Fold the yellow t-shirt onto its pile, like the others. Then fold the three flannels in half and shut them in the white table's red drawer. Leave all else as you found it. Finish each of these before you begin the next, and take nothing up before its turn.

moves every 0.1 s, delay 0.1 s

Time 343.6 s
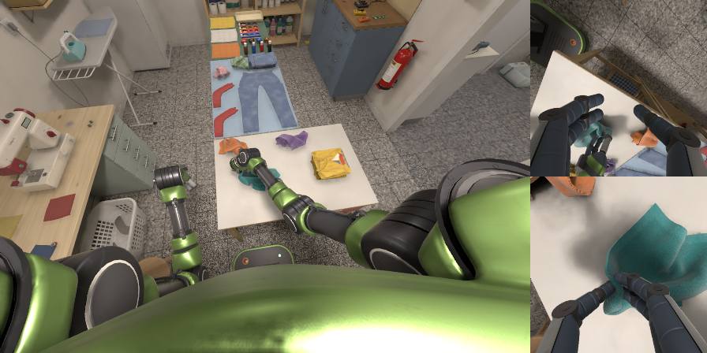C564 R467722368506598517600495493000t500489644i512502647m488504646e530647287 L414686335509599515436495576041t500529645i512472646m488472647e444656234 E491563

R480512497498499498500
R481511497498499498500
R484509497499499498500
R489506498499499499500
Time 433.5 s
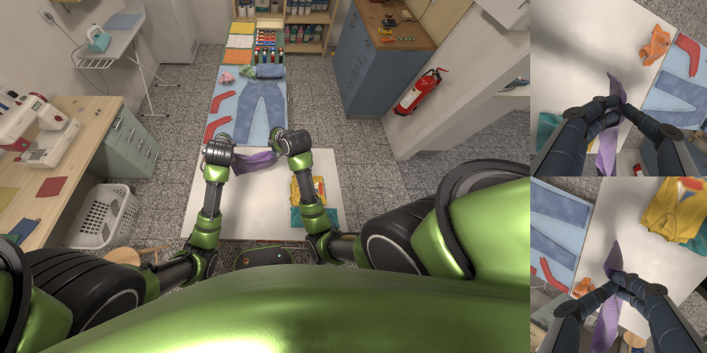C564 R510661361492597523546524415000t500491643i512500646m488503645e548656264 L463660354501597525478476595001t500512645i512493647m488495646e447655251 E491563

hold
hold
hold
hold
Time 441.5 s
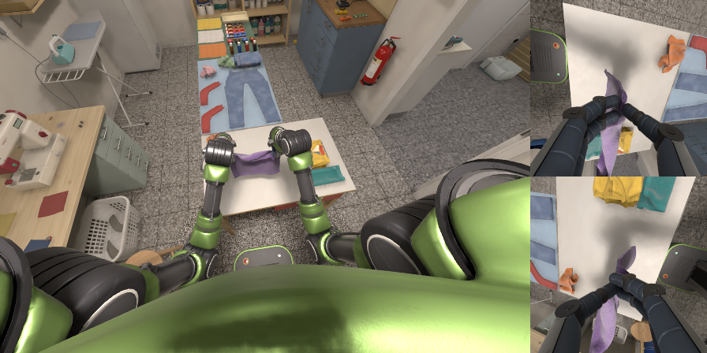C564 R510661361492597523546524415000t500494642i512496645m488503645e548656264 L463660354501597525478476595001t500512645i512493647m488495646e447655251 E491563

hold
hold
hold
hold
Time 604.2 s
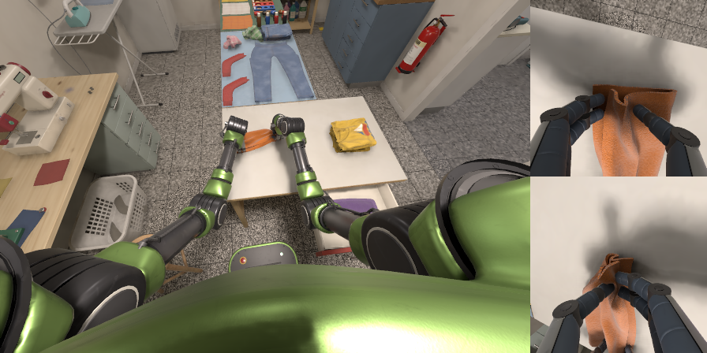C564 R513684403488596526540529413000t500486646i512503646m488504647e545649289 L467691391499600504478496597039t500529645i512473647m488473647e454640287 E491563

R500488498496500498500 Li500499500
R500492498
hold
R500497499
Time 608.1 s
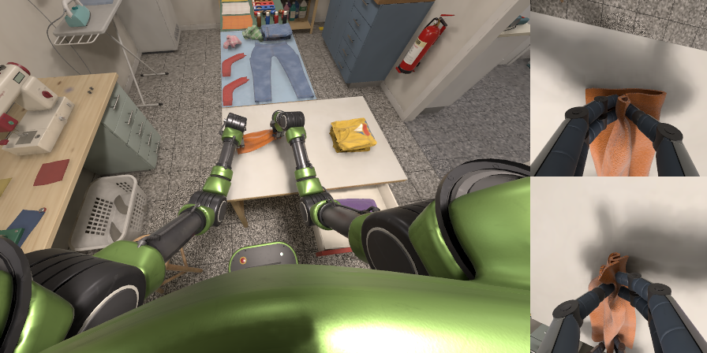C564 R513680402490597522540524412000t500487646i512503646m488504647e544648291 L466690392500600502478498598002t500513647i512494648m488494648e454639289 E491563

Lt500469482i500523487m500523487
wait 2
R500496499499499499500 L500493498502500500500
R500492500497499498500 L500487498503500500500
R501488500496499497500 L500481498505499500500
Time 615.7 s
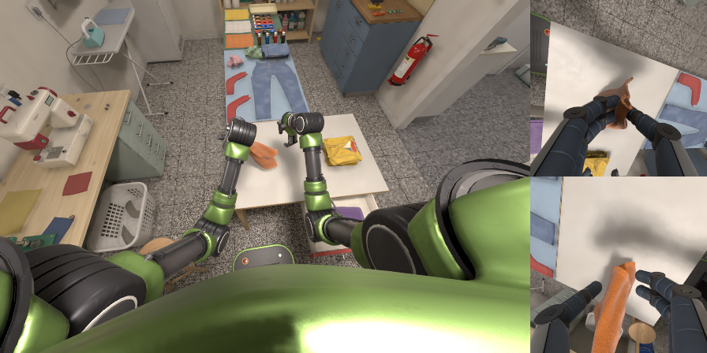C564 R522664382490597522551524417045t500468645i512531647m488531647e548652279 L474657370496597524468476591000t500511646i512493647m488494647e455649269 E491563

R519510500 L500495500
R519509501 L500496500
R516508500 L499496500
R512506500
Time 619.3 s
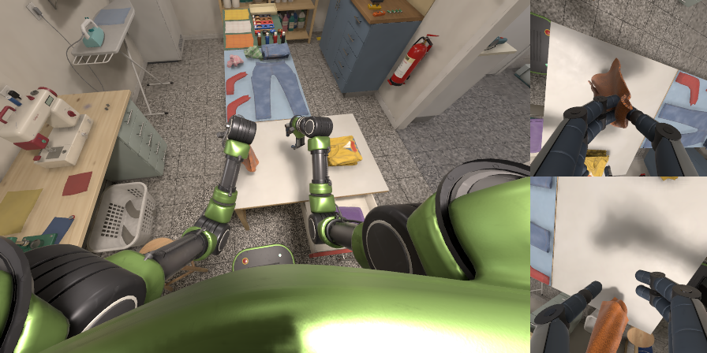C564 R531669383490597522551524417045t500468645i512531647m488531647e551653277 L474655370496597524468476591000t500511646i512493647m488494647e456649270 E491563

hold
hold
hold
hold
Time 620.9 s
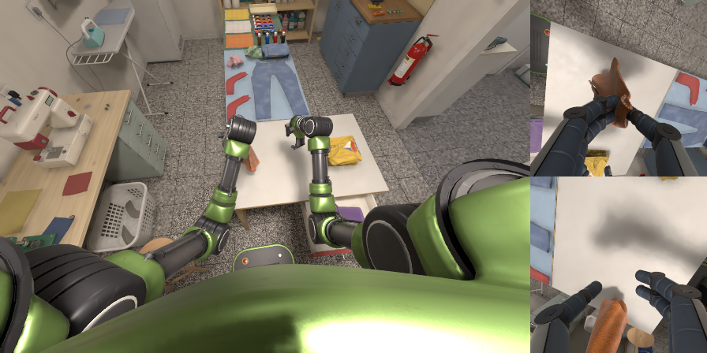C564 R531669383490597522551524417045t500468645i512531647m488531647e551653277 L474655370496597524468476591000t500511646i512493647m488494647e456649270 E491563

R518500496t500512497i500491498m500491498 L518497515
R521500496t500502500i500499500m500498500 L521498517
R523500496501501499500t500511497i500491498m500491498 L523497517500499500500
R523500495t500497502i500500501m500501501 L524497517
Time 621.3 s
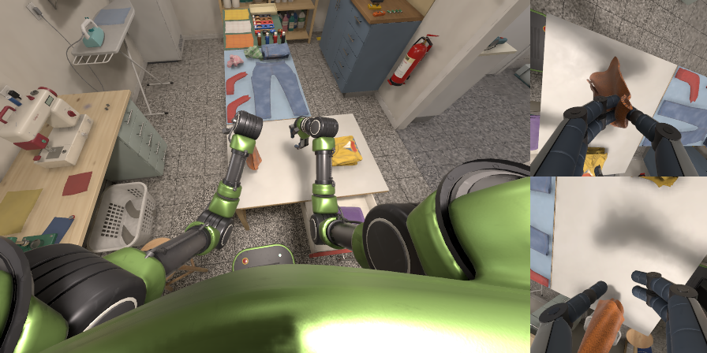C564 R536669382490597522551524417033t500475644i512526646m488526646e552653276 L479655375496597524467476592000t500511646i512493647m488494647e458647274 E491563

R524500494t500497501 L524497517
R524500494m500503501 L525498517500500501500
R525501494500501499500 L525498516
R525502494 L526498516
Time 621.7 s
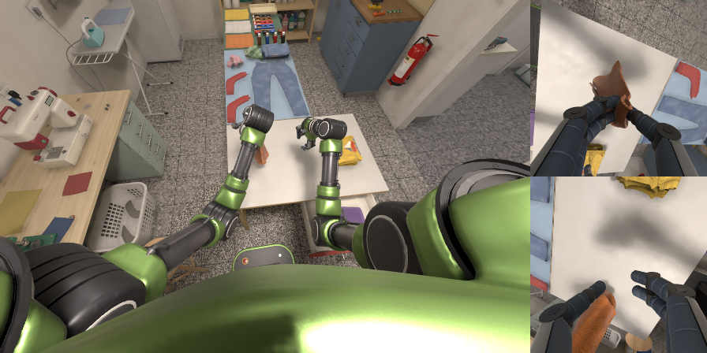C564 R544670381491597523550524417035t500473645i512525646m488526646e553654274 L487654381495597523467476591000t500511646i512493647m488494647e463643280 E491563

R524502494500501499500 L526498515
R522502493 L525498513
R519502492501501499500 L522498511
R516503492 L521498509
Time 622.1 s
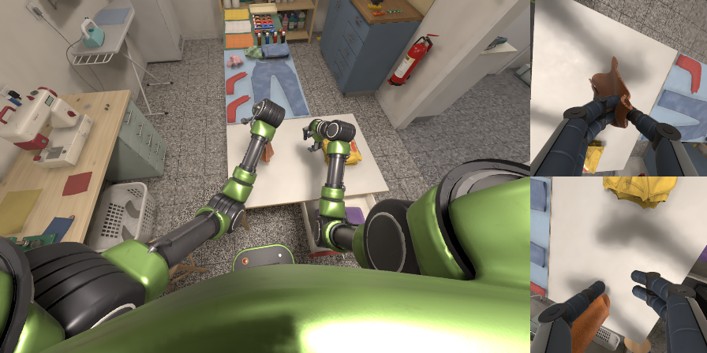C564 R552671379492597523549524416036t500473645i512525647m488526646e554654273 L495654386495597523467476591000t500511646i512493647m488494647e468638285 E491563

R512503491501501499500 L518499506500499501500
R509503491 L515498505
R506504490500501499500 L511501501
R505505490499500499500 L509503497
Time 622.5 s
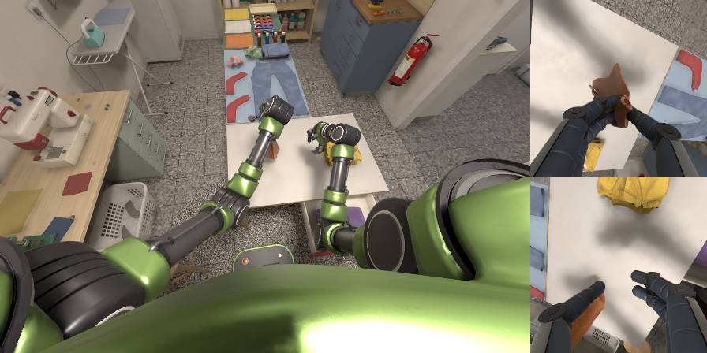C564 R556672377493597524549524416036t500473645i512525647m488526646e555655270 L501654389494597523467476591000t500511646i512493647m488494647e471635288 E491563

R504506489 L507508491
R504506488499500499500 L506513485499500499500
R503508488 L506519479
R503508488499500500500 L506524474
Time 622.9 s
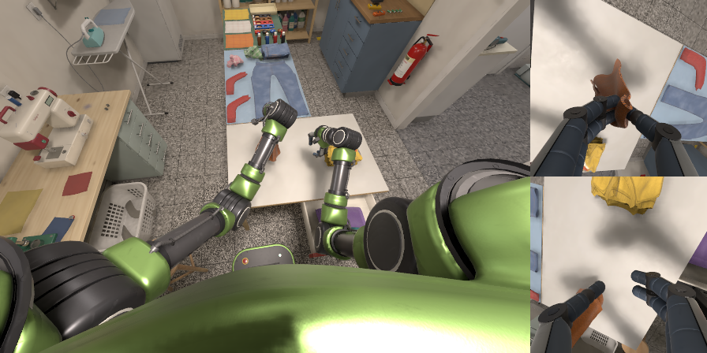C564 R558674374494597523549523416036t500473645i512525647m488526646e555655267 L504657386494597523467477591000t500511646i512493647m488494647e472635287 E491563

R502509488499500500500 L506529470499500500500
R502510488 L506532468
R502511489499500499500 L505534468499500500500
R501511490 L505535470
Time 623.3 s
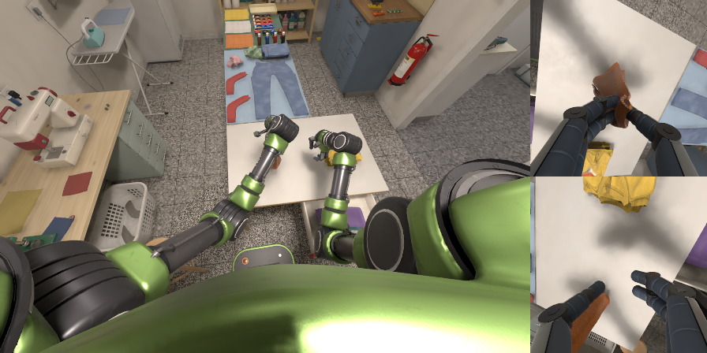C564 R559677370494597522549522416036t500473645i512525647m488526646e554656264 L506667377494597522466478592000t500511646i512493647m488494647e471640280 E491563

R501510491499500499500 L503533474499500500500
R500511492 L502531478498500499500
R497511493498500500500 L497528482
R494511494 L491526486497500499500
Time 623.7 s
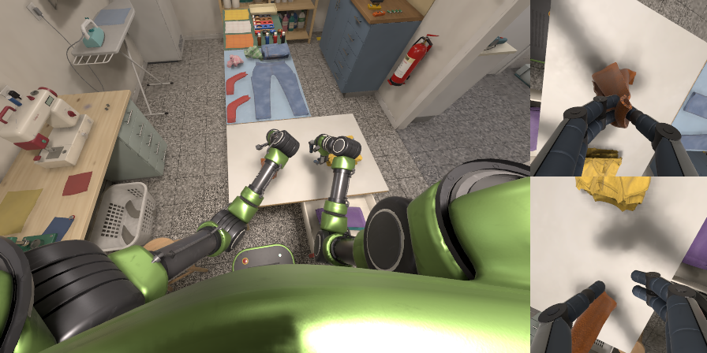C564 R559681368495598521549521415036t500473645i512525647m488526646e554656261 L508677370494598520466479592000t500511646i512493647m488494647e469645273 E491563

R488511494498500499500 L485523489497500499500
R484512495498500499500 L480522491497500499500
R481512495498500499500 L478521493498501499500
R480511495498500499500 L478520494498501499500
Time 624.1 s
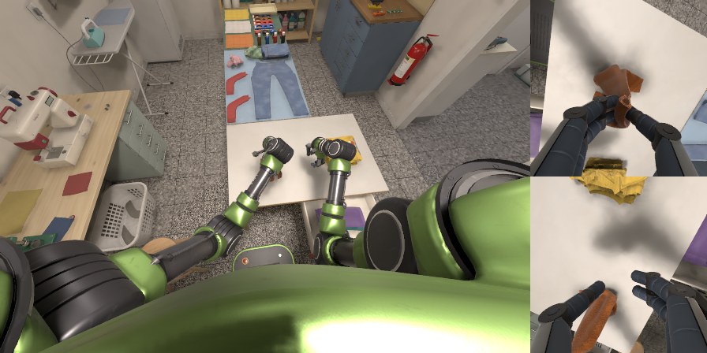C564 R556685366495598518549518415036t500473645i512525647m488526646e553656259 L503685366495598517466482592000t500511646i512493647m488494647e465647269 E491563

R480511495498499499500 L478519495498502500500
R480510495498499500500 L478518495498502500500
R480510495498499500500 L478517495498502500500
R480510495498499500500 L478517495498502500500
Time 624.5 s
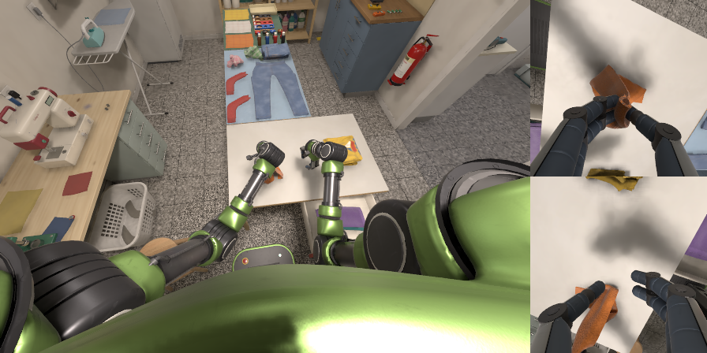C564 R550689365496599516550516415036t500473645i512525647m488526646e553656258 L497691365496599515468484594000t500511646i512493647m488494647e461649266 E491563

R480510495498499499500 L478517495
R480509495498499499500 L478516496498502500500
R480508495498498499500 L478515496
R480508495 L479514496498502499500
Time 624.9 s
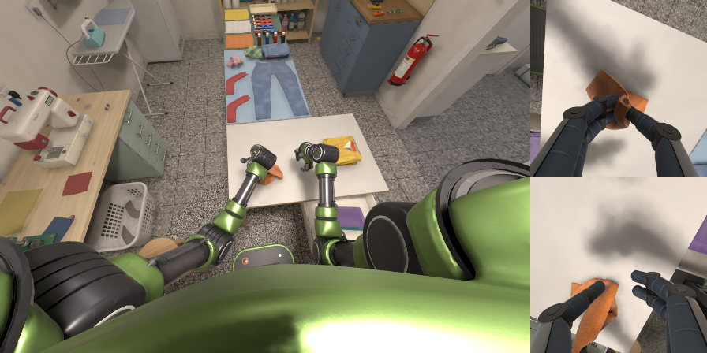C564 R544692364496599513551513415036t500473645i512525647m488526646e552656257 L490697364496599513470487594000t500511646i512493647m488494647e458651264 E491563

R480508496 L479513496
R480508496499499500500 L480513496499502500500
R480507496498499500500 L480512496499501500500
R481507496 L481511497499501500500
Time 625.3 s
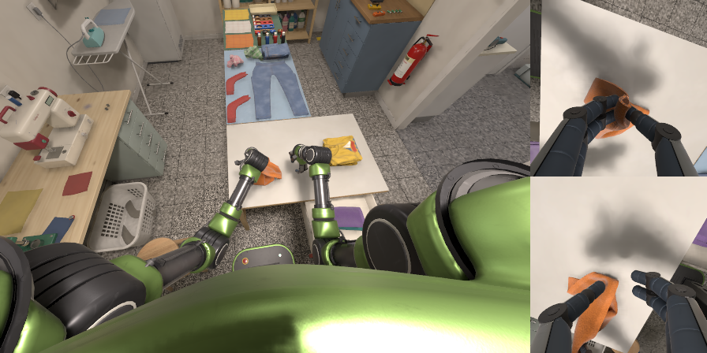C564 R537695363497599512552512415036t500473645i512525647m488526646e552656256 L483701363497599511472488595000t500511646i512493647m488494647e455652261 E491563

R481506496 L481510497499501500500
R482506496499499499500 L482509497499502500500
R483506496 L483508497
R483505497499499499500 L483508497499501500500
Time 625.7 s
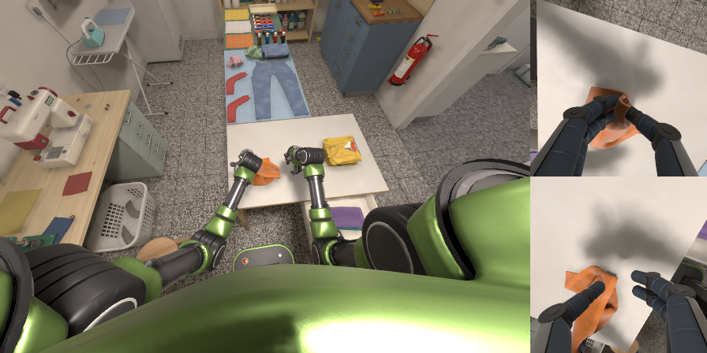C564 R532697362497599510553510416036t500473645i512525647m488526646e552656256 L478705362497599510473490596000t500511646i512493647m488494647e453653259 E491563

R484504497 L484507498499501500500
R486503498499499500500 L486507498
R490502498 L490504498499501500500
hold
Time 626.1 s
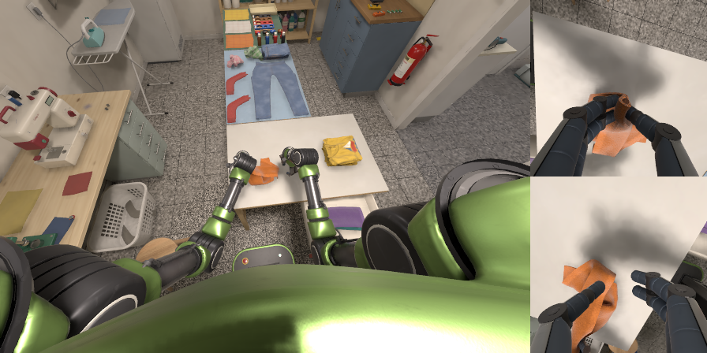C564 R527699361498600509554509416036t500473645i512525647m488526646e552656257 L473707362497600509474491596000t500511646i512493647m488494647e451653258 E491563

L498500499
hold
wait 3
R498503502500501500500t500502500i500498500m500499500 L500500499
R495507504499502500500t500510497i500492498m500493498 L500501500
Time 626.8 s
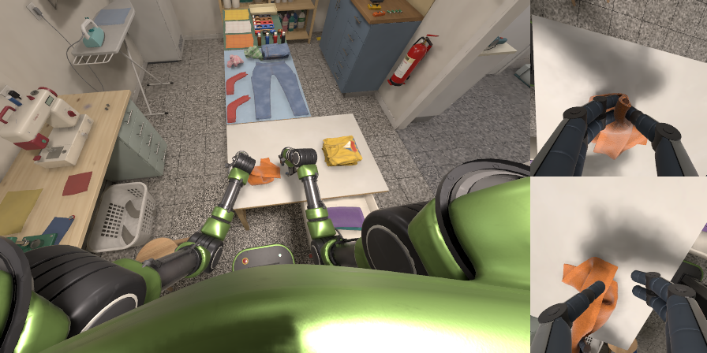C564 R526699361498600509554509416036t500473645i512525647m488526646e551656257 L472708362497600508475491596000t500511646i512493647m488494647e451653258 E491563

R493511507t500502500i500498500m500498500 L500502500
R491513509499502500500t500510497i500492498m500491498 L500503500500501500500
R490516510498503500500t500498502i500502501m500500501 L500503500
R489519511498503500500t500504499i500497499m500497499 L500503499
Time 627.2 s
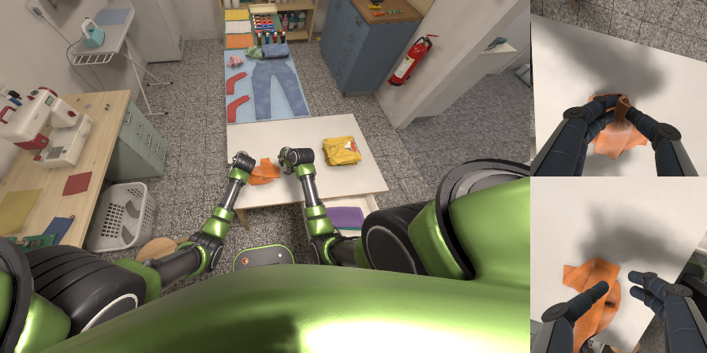C564 R524702363498600508553508415026t500478644i512521646m488522646e551656259 L472708362497600508475491596000t500511646i512493647m488494647e451653258 E491563

R490521511498504499500t500496502i500503501m500503501 L500504499
R490522510498504499500t500497501 L500504500500501499500
R491523509498504499500i500503501 L500505500
R491524508498504500500 L500504500500501500500
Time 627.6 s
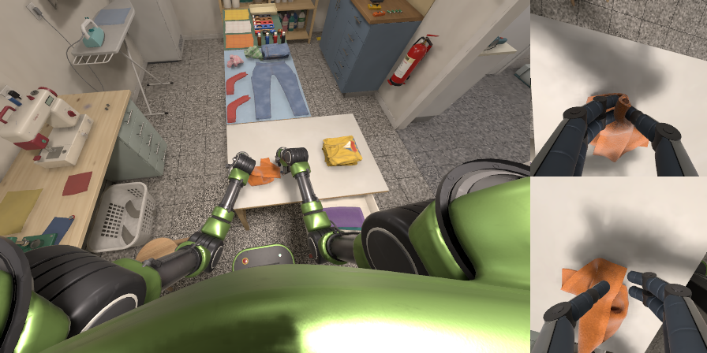C564 R521709367499600505549505413026t500478645i512521646m488521646e550656264 L472710362498600508475491597000t500511646i512493647m488494647e451653258 E491563

R493525507498503500500 L500504500500501500500
R494524506498503500500 L501504500
R495523505497502499500 L501504500500501500500
R495521504498502499500
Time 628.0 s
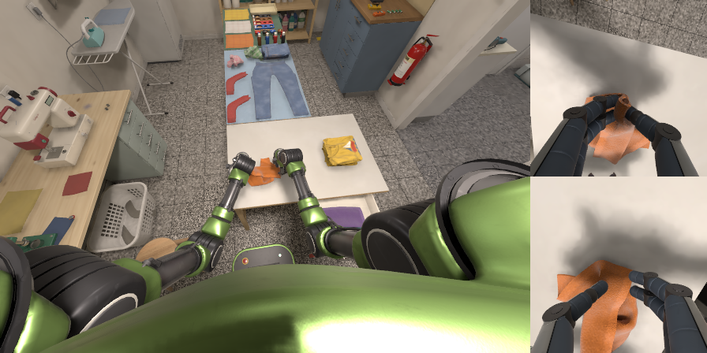C564 R519717369499600502546502411028t500477645i512522646m488522646e548655269 L473711362498600508477491597000t500511646i512493647m488494647e451653258 E491563

R496518503498502499500 L500503499500501500500
R498516501
R499510501499501500500 L500502499
hold
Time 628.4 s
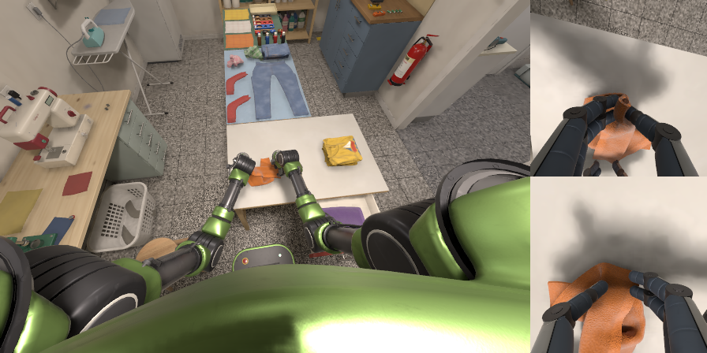C564 R517723371500600500544500410028t500477645i512522646m488522646e547654272 L473713362498600508477492597000t500511646i512493647m488494647e451653258 E491563

L500500499
hold
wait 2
R500501499
R500502499
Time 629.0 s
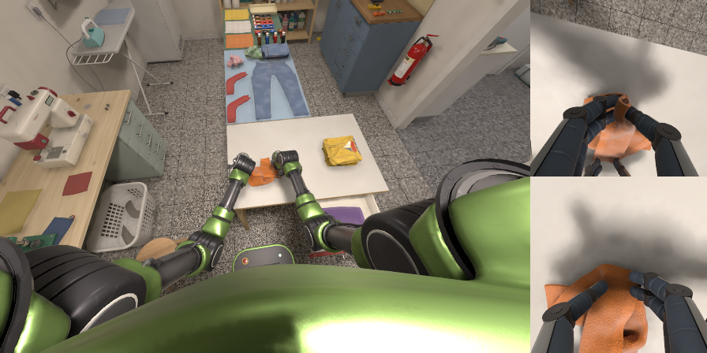C564 R517725371500600499544499410028t500477645i512522646m488522646e547654273 L473713362498600508477492597000t500511646i512493647m488494647e451653259 E491563

R500503499
R500503499
R500503499
R500503499
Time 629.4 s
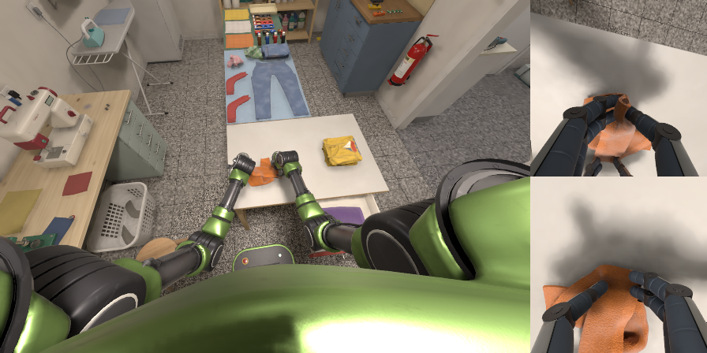C564 R517726371500600499544499410028t500477645i512522646m488522646e547654273 L473713362498600508477492597000t500511646i512493647m488494647e451653259 E491563

R500503499
R500503499
R500503498
hold
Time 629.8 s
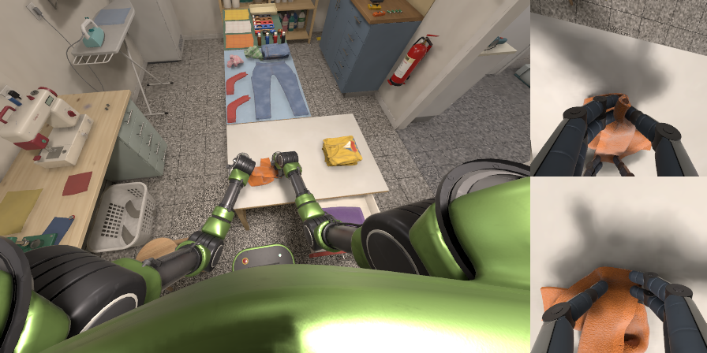C564 R517727371500600499544499410028t500477645i512522646m488522646e547654274 L473713362498600508477492597000t500511646i512493647m488494647e451653259 E491563

R500502498t500499500
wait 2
R500502498500500500500
R500503498502500500500t500499501
R500503498503500501500
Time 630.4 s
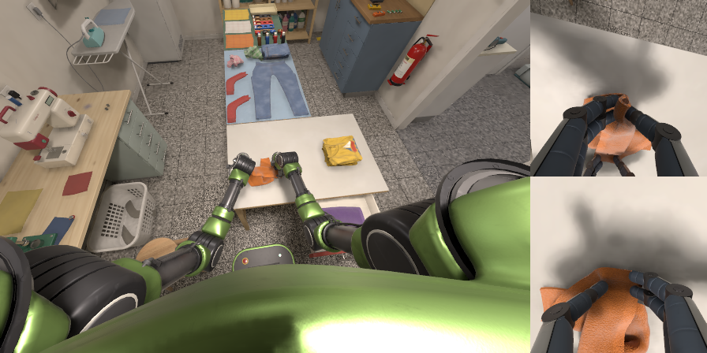C564 R517727371500600500544500410028t500477645i512522646m488522646e547654273 L473713363498600508477492597000t500511646i512493647m488494647e451653259 E491563

R500503498504500501500t500498501
R500503498503500502500
R500502498503500501500
Rm500500501
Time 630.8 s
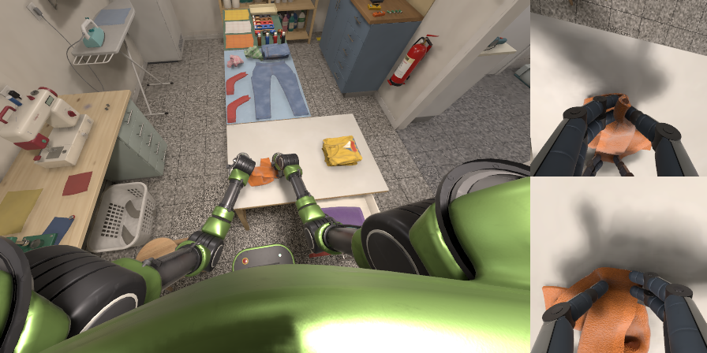C563 R517727371498600504543504410028t500477645i512522646m488522646e547654272 L473713363498600508477492597000t500511646i512493647m488494647e451653259 E491563

hold
hold
R500503498t500498501
hold
Rt500498501
Rm500501501
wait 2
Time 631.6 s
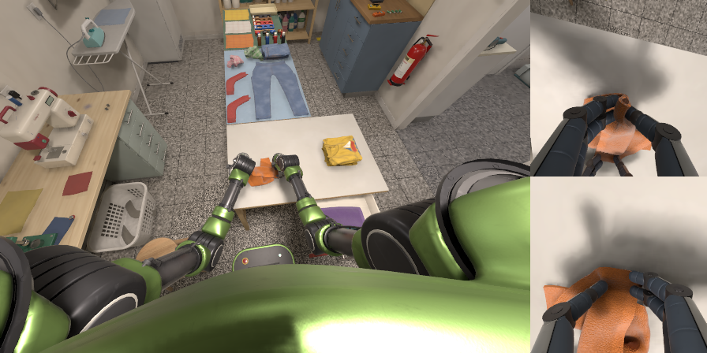C563 R517727371498600505543506410029t500476646i512522646m488522647e548655271 L473713363498600508477492597000t500511646i512493647m488494647e451653259 E491563

R499503499500500501500t500506500i500496500m500495500
R499502500501500501500
R499502501501500502500t500506499i500496500m500495500
R499502502502500501500t500506499i500496500m500495500
R499503502502500501500t500506499i500496500m500495500
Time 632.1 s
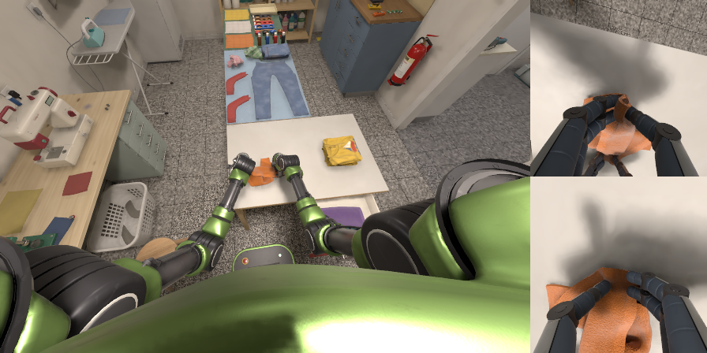C564 R517727372497600506543507410020t500481646i512519646m488517646e548655270 L473713363498600508477492597000t500511646i512493647m488494647e451653259 E491563

R498502502502500501500t500505500i500496500m500495500
R498502502503500501500t500504500i500496500m500496500
R498502502503500502500t500504500i500496500m500496500
R498502502504500502500t500504500i500496500m500496500
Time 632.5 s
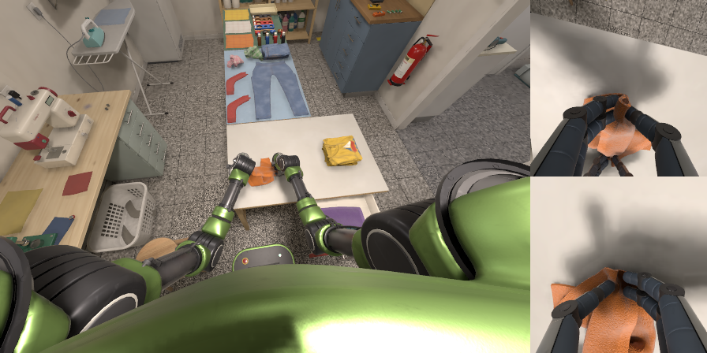C563 R517727373495599509543510410009t500487645i512514646m488512646e548655271 L473713363498600508477492597000t500511646i512493647m488494647e451653259 E491563

R498502501504500502500t500504500i500496500m500496500
Rt500504500i500496500m500496500
R499503500t500504500i500496500m500496500
Rt500504500i500495500m500495500
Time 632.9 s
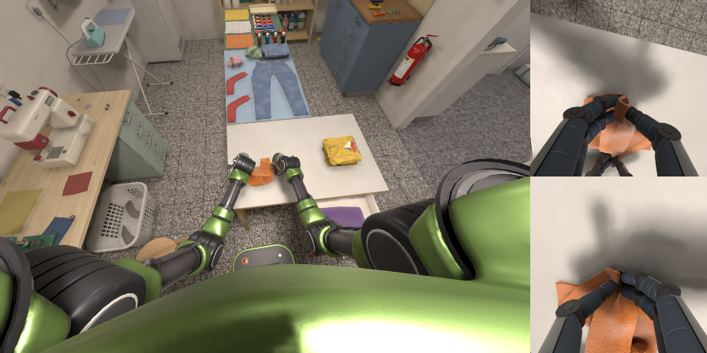C563 R516727374494599513543514411003t500490645i512511647m488510647e548655270 L473713363498600508477492597000t500511646i512493647m488494647e451653259 E491563

R499502500t500499500i500495500m500495500
Ri500494500m500499500
Rt500500499i500493499m500500499
Ri500493499
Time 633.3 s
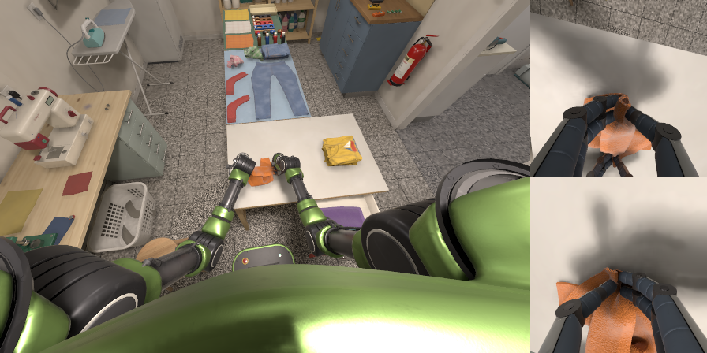C563 R516727374493599513543515411003t500489646i512509647m488508647e548655270 L473713363498600508477492597000t500511646i512493647m488494647e451653259 E491563

R500502499t500501500i500493499
Ri500496499
Rt500510496i500492496m500492497
Rt500521489i500484491m500485493
Rt500528484i500478488m500479490
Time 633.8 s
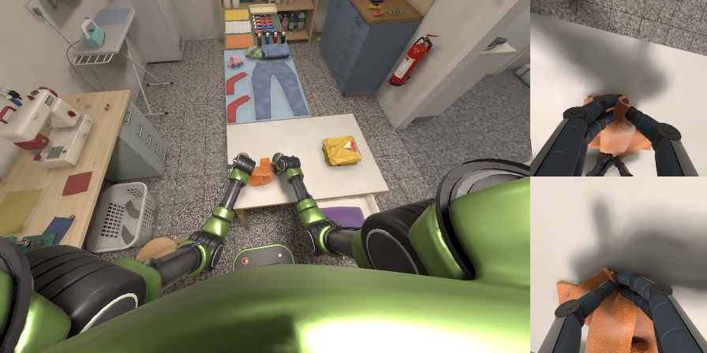C563 R516727374493599513543515411001t500489646i512505647m488508646e548655269 L473713363498600508477492597000t500511646i512493647m488494647e451653259 E491563

Rt500526484i500479488
Rm500482491
Rt500525485
R500497498 L500497499501500500500
R500490498 L499493499502499500500
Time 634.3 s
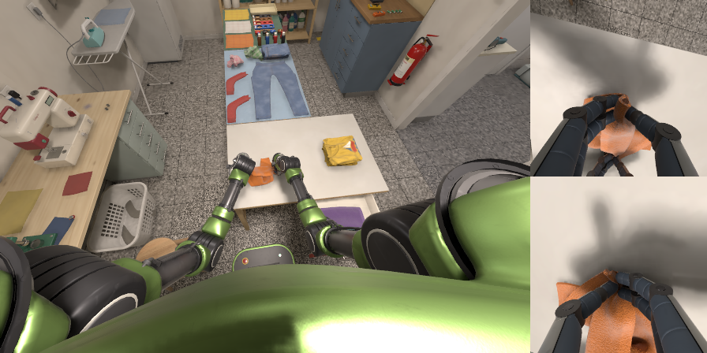C564 R516727374493599513543515411000t500491645i512505646m488505645e548655269 L473713363498600508477492597000t500511646i512493647m488494647e451653259 E491563

R501482499500499500500 L499488499503498500500
R501474500 L499484499504497499500
R502469500500498499500 L499479499504497499500
R502465499 L499477498504497499500
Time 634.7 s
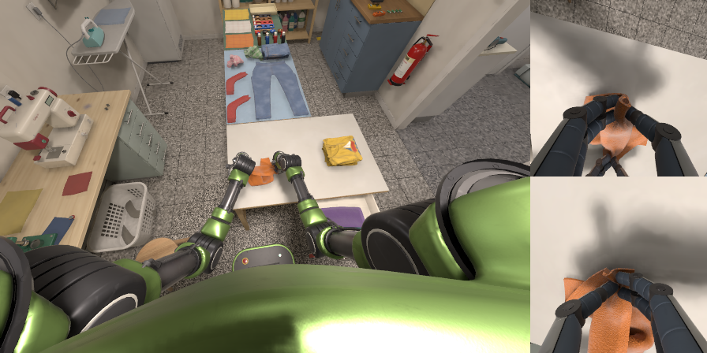C564 R516722374493599513543515411000t500491644i512505646m488505645e548655268 L473709362498599511475489596000t500511646i512493647m488494647e450653257 E491563

R503462500500498499500 L499474498504498500500
R503459500500498499500 L499472499503498500500
R504456500501498499500 L500469499503498500500
R504454500502498500500 L500467499
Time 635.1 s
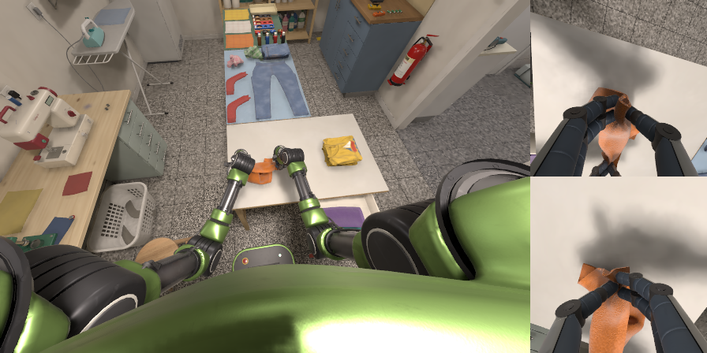C564 R517710374494599513546514412000t500491644i512505646m488505645e549655267 L472701362498599515473485595000t500511646i512493647m488494647e450654255 E491563

R504453500502498500500 L501465499502498500500
R504452501503498501500 L501463499503498500500
R503452501503498501500 L502462499
R503452501503498501500 L502462499503499501500
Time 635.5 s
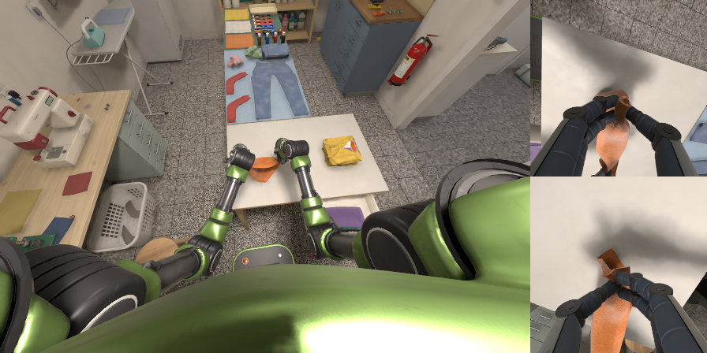C564 R519695375493599516547517414000t500491644i512505646m488505645e549655267 L472690363498598518471482594000t500511646i512493647m488494647e450654256 E491563

R503453501503497501500 L502462499503499501500
R504455501503497501500 L502463499503498500500
R504457501 L502463499
R504459501502498501500 L502464499502498500500
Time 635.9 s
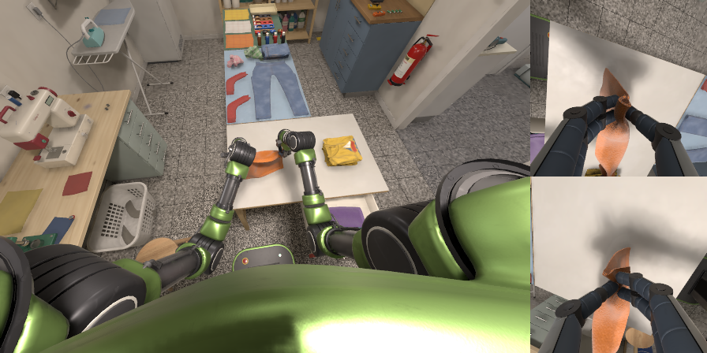C564 R520680375492598519550520416000t500491644i512505646m488505645e549655268 L473678363497598521469479593000t500511646i512493647m488494647e451654257 E491563

R503462501502498501500 L502466499
R502465501502498501500 L502469499502499500500
R502469501502498501500 L503471499502499500500
R502472501 L503474499502499500500
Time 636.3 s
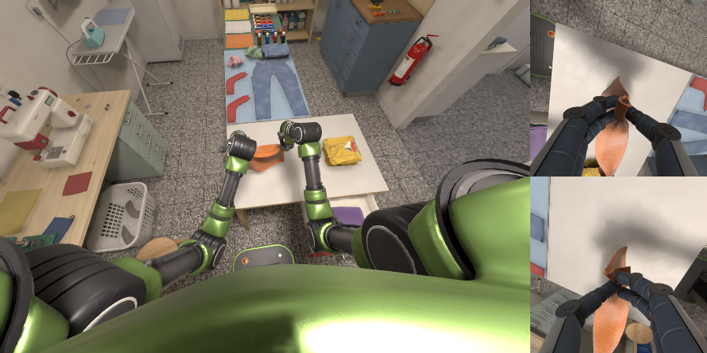C564 R521669376490597521551523417000t500491644i512505646m488505645e549654272 L474668363497597523468477592000t500511646i512493647m488494647e452653260 E491563

R501479500502499500500 L502480499
R501487499 L501488499
hold
R500497499500500500500
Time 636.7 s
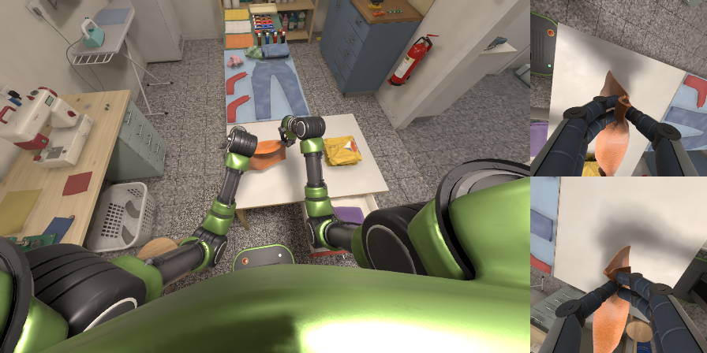C564 R521662376490597522552524418000t500491644i512505646m488505645e548654274 L475662363497597524467476591000t500511646i512493647m488494647e454652262 E491563

hold
hold
hold
hold
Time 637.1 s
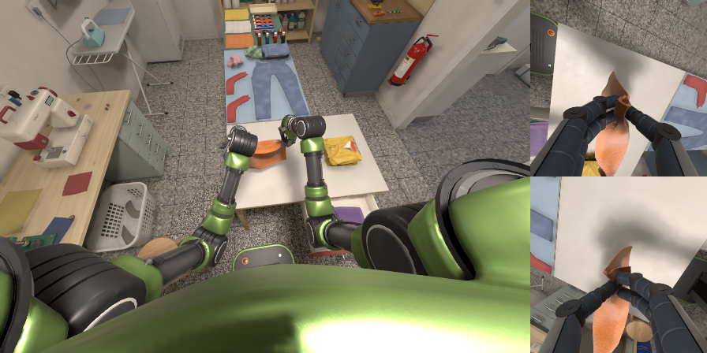C564 R521662376490597522552524418000t500491644i512505646m488505645e549654275 L475662363497597524467476591000t500511646i512493647m488494647e454652262 E491563

hold
L499499498
hold
hold
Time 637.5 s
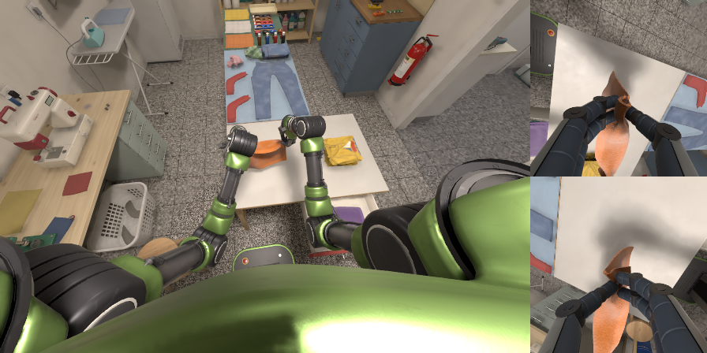C564 R521662377490597522552524418000t500491644i512505646m488505645e548654275 L475662363497597524467476591000t500511646i512493647m488494647e454652262 E491563

hold
L500499499
hold
hold
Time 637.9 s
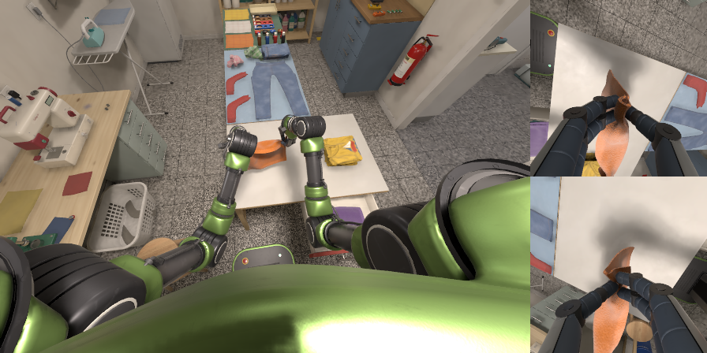C564 R521662377490597522552524418000t500491644i512505646m488505645e549654275 L475662363497597524467476591000t500511646i512493647m488494647e454652262 E491563

hold
hold
hold
hold
